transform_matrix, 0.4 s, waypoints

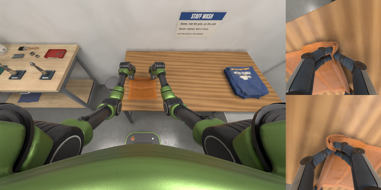R 701 -98 871, 0 0 -100, -90 -43 0, 0, tips 0 -8 142, 12 7 144, -12 8 145. L 700 105 871, 0 0 -100, 91 -43 0, 0, tips 0 7 142, 12 -8 145, -12 -10 145. Base. Head 0 63. Camera 98 0 1663, 45 0 -89, 0 -100 0
right matrix: 0.426 -0.905 0.003 0.701 -0.905 -0.426 -0.004 -0.098 0.005 -0.001 -1.000 0.871; gripper: 0.000; thumb: 0.000 -0.008 0.142; index: 0.012 0.007 0.144; middle: -0.012 0.008 0.145
left matrix: 0.425 0.905 -0.003 0.700 0.905 -0.425 -0.001 0.105 -0.002 -0.003 -1.000 0.871; gripper: 0.000; thumb: 0.000 0.007 0.142; index: 0.012 -0.008 0.145; middle: -0.012 -0.010 0.145
base: 0.000 0.000 0.000
head: -0.002 1.099

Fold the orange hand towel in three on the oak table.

right matrix: 0.426 -0.905 0.003 0.698 -0.905 -0.426 -0.004 -0.098 0.005 -0.001 -1.000 0.879; thumb: 0.000 0.009 0.133; index: 0.012 -0.005 0.138; middle: -0.012 -0.007 0.137
left matrix: 0.432 0.902 0.002 0.696 0.902 -0.432 -0.001 0.105 0.000 0.002 -1.000 0.879; thumb: 0.000 -0.009 0.133; index: 0.012 0.005 0.138; middle: -0.012 0.005 0.138
head: -0.009 1.101
